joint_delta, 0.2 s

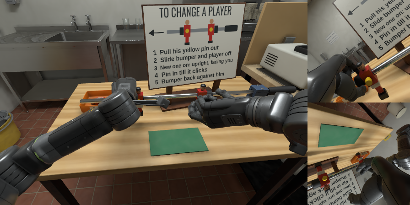R joints 65 47 -30 133 -119 73 93, 511 -138 196, 99 11 -10, -15 81 -57, 59, tips 15 10 124, 24 83 125, 6 84 125, -10 40 66, -22 39 59. L joints 76 25 -58 112 6 -95 64, 612 94 132, 56 7 -83, -82 -11 -56, 19, tips 14 -24 124, 15 -70 125, 7 -45 62, -10 -43 56, -22 -41 51. Torso joints 188. Camera 165 2 436, 81 2 -59, 3 -100 0

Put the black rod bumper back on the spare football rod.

Rt500500500i500500500m500500500r500500500l500500500 L514496511525509466492516t501513500i500487500m500502507r500501504l500501503
